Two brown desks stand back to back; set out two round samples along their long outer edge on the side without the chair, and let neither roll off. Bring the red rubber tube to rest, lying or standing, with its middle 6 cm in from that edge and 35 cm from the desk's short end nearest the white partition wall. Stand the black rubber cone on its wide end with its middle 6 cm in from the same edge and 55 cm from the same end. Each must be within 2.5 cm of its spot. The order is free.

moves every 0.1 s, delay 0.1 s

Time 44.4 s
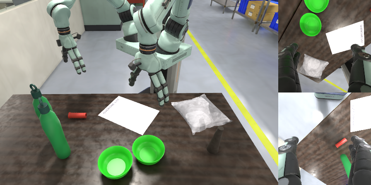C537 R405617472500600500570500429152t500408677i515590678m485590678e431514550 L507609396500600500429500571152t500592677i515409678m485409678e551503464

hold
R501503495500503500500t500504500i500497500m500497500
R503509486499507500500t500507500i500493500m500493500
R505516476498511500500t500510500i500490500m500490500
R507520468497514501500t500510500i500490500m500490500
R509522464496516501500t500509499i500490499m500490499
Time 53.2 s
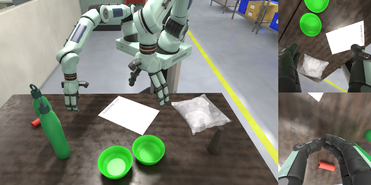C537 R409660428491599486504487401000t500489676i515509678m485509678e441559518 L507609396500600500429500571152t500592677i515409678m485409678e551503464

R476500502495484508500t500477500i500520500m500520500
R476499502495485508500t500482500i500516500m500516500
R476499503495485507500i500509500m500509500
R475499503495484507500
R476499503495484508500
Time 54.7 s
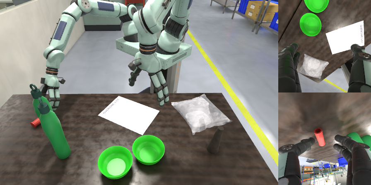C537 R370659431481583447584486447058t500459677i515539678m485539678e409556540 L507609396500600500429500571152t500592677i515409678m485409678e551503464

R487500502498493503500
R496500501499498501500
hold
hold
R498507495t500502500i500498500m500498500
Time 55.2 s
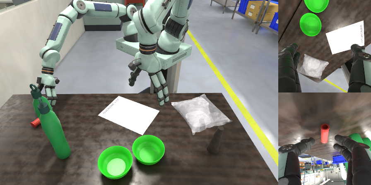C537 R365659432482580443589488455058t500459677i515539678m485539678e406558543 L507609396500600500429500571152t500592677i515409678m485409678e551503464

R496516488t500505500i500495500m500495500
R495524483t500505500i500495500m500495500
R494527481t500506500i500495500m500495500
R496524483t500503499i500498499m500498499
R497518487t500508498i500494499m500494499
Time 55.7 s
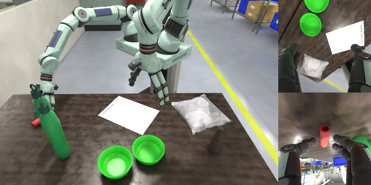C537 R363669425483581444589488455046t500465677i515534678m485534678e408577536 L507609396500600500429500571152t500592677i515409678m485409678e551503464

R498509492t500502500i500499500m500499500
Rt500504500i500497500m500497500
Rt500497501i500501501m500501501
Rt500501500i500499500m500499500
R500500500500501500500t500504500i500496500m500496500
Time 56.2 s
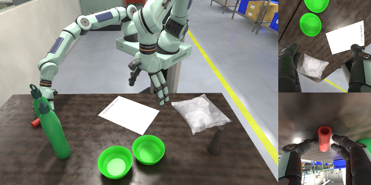C537 R362673422482580443589488455040t500469676i515531678m485531678e410581535 L507609396500600500429500571152t500592677i515409678m485409678e551503464

Ri500495500m500495500
Rt500504500m500495500
Rt500498500i500495500m500495500
Ri500495500m500495500
Ri500495500m500495500
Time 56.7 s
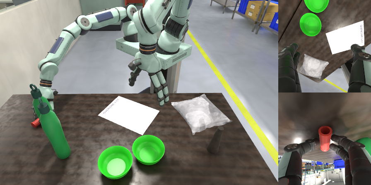C537 R362673422482580443588488455032t500472676i515526678m485525678e410581535 L507609396500600500429500571152t500592677i515409678m485409678e551503464

Ri500495500m500501500
Ri500495500
Ri500499500m500499500
Rt500506499i500495499m500494499
Rt500511497i500491497m500490497
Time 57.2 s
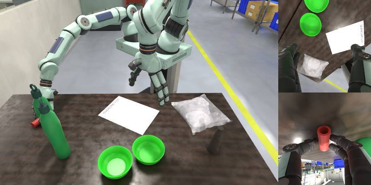C537 R363672422482580443588488455031t500470676i515524679m485523678e410581535 L507609396500600500429500571152t500592677i515409678m485409678e551503464

Rt500514495i500488495m500489496
Ri500488496
R499500500t500513496i500488496m500489497
R499496500
R500490500t500511497i500490497m500491497
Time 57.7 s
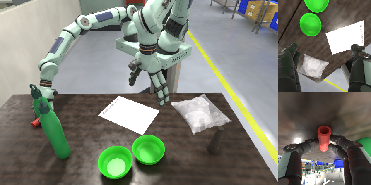C537 R362672422482580443588488455027t500473676i515522678m485521677e410581535 L507609396500600500429500571152t500592677i515409678m485409678e551503464

R500482500t500509498i500492498m500493498
R500476500
R500476500
R500479500t500510497
R500487500
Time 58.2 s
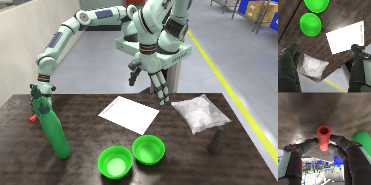C537 R362662422482580443588488454027t500472676i515522678m485521678e409572536 L507609396500600500429500571152t500592677i515409678m485409678e551503464

hold
R501500500
hold
R500500502500499500500
R502500511500497500500
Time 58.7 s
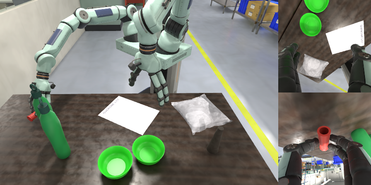C537 R362660422482581443589488455027t500472676i515522678m485521678e409571536 L507609396500600500429500571152t500592677i515409678m485409678e551503464

R504499521500495500500
R505498533499492500500t500511497m500492498
R507500541500489500500t500513496i500490497m500490497
R509500548500488499500t500511496i500491497m500492497
R510500550500487499500t500513496i500490497m500490497
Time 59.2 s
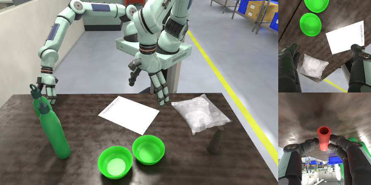C537 R366660440491580441594488469027t500472676i515522678m485521678e398559553 L507609396500600500429500571152t500592677i515409678m485409678e551503464

R510501551500486499500t500514495i500489496m500489496
R510504551500486499500
R509510549500486499500
R508516543500487499500i500489497
R506522530501490499500
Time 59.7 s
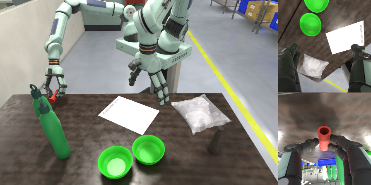C537 R371664466505580440599488492026t500473676i515522678m485521678e386558579 L507609396500600500429500571152t500592677i515409678m485409678e551503464

R503524515500493499500
R502519505500496499500
R500512502t500510497i500492498m500492498
R500506501t500509497m500493498
hold
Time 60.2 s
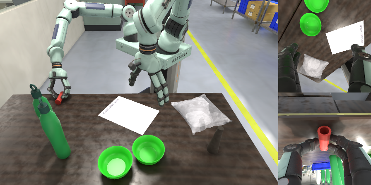C537 R373672470510580441599488499027t500472676i515522678m485521678e383566582 L507609396500600500429500571152t500592677i515409678m485409678e551503464

Rt500510497i500492497m500492497
Rt500512496i500491497m500491497
Rt500510497i500492498m500492498
Rt500504499i500497499m500497499
Rt500499500i500501500m500501500
hold
Rt500499500i500501500m500501500
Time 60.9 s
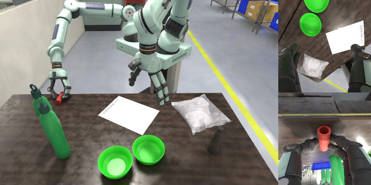C537 R372672470510580441599488499030t500470676i515523678m485522678e383566582 L507609396500600500429500571152t500592677i515409678m485409678e551503464

Ri500501500m500501500
Rt500498500i500503500m500503500
Rt500493500i500509500m500509500
Rt500490500i500514500m500512500
Rt500494500i500514500m500509500
Rt500498500
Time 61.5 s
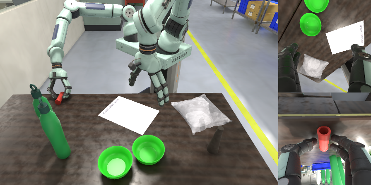C537 R373673470510580441599488499047t500463676i515533678m485532678e383566582 L507609396500600500429500571152t500592677i515409678m485409678e551503464

Ri500501500m500501500
Ri500497500
Ri500496500
hold
hold
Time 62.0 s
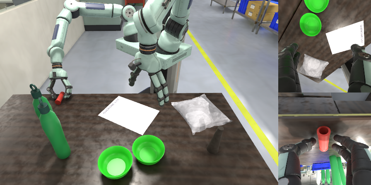C537 R373673470509580441599488499049t500463676i515535678m485534678e383566582 L507609396500600500429500571152t500592677i515409678m485409678e551503464

Rt500499501
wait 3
R499492506t500494500i500504500m500504500 L510501497t500497500i500503500m500503500
R497482514t500492500i500505500m500505500 L522503494t500493500i500507500m500507500
R495471523t500495500m500505500e500473522 L534505491t500491500i500509500m500509500
R494467530t500500499e501470529 L542507488t500490500i500510500m500510500
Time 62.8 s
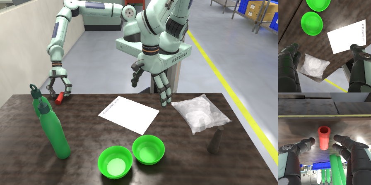C537 R372668474509580441599488499058t500457677i515538678m485538678e383559588 L513610394500600500430500571149t500587677i515415678m485415678e555503464

R490469535t500503500e500476537 L547509486t500491500i500510500m500510500
R488475537 L549509486t500492500i500510500m500510500
R489483532t500501500 L549507487t500494500i500510500m500510500
R492489523 L549508486t500494500i500511500m500511500
R495495511 L549509485t500494500i500511500m500511500
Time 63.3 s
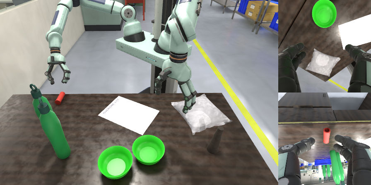C537 R367654492509580441599488499058t500459677i515539678m485539678e383550605 L538614387500600500430500571119t500573677i515431678m485431678e564505462

R499499504 L550509485t500493500i500511500m500511500
L550508486t500492500i500511500m500511500
L549508486t500492500i500511500m500511500
L548509486t500491500i500511500m500511500
L548511486t500491500i500511500m500511500
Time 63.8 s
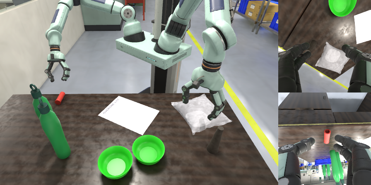C537 R366653494509580441599488499058t500459677i515539678m485539678e383550606 L565619379500600500430500571091t500562677i515448678m485448678e571511457

L544515487t500491500i500510500m500510500
L538518489t500491500i500505500m500505500
L526519493t500491500i500504500m500504500
L515517496t500490500
L506510499t500498499i500503499m500503499
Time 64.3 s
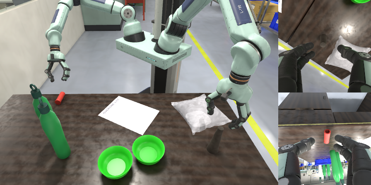C537 R366654494509580441599488499058t500459677i515539678m485539678e383550606 L584628373500600501430499571066t500548677i515459678m485459678e577518451

Lt500492498i500508498m500508498
Lt500497500i500501500m500501500
Lt500496500i500501500m500501500
L499502500t500500501i500500501m500500501
L500510500t500496500i500503500m500503500
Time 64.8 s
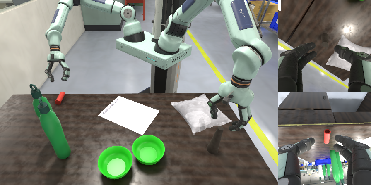C537 R366654494510580441599488499058t500459677i515539678m485539678e383550606 L585629373500600500429500571055t500541676i515463678m485463678e577519451

L500519500t500495500
L500530500t500495500
L499538500i500502500m500502500
L499541500t500499500i500501500m500501500e504519487
L500539500t500497500i500502500m500502500
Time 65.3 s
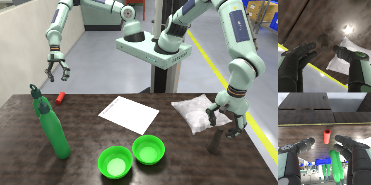C537 R366654494510580441599488499058t500459677i515539678m485539678e383550606 L585644373500600501429500571046t500535677i515466678m485466678e577526446

L501531500t500499500i500500501m500500501
L500522500
L499511500t500501500
hold
Li500500499m500500499
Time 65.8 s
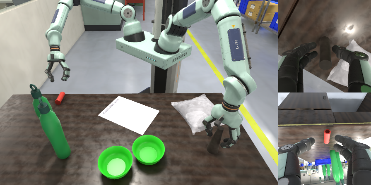C537 R366654494509580441599488499058t500459677i515539678m485539678e383550606 L585656373500600500429500571045t500534677i515466679m485466679e578532442

Lt500498500i500503499m500503499
Lt500495500i500506500m500506500
Li500505500m500505500
Lt500495500i500505500m500505500
Lt500495500i500505500m500505500
Lt500499500i500505500m500505500
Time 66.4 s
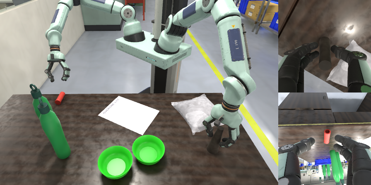C537 R366654494510580441599488499058t500459677i515539678m485539678e383550606 L585656373500600500429500571034t500529677i515473678m485473678e578532442

Lt500501500i500505500m500505500
Li500505500m500501500
Li500505500
Li500505500
Lt500497499i500501499m500503499
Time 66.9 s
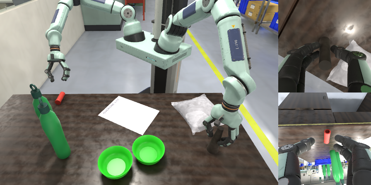C537 R366654494510580441599488499058t500459677i515539678m485539678e383550606 L585656373500600500429500571030t500530677i515479678m485476678e578532442

Lt500493498i500503498m500505498
Lt500494499i500502499m500504499
Lt500495499i500503499
L500498500t500495499i500504499m500504500
L501493500t500494498i500505498m500505499
L500486500
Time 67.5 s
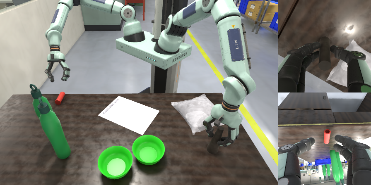C537 R366654494510580441599488499058t500459677i515539678m485539678e383550606 L585656373500600500429500571027t500528676i515479678m485478678e578531443

L500475500t500493498i500506498m500506498
L500466500
L501459500t500492498i500506498m500506498
L500457501t500491497i500507498m500507498
L500462500
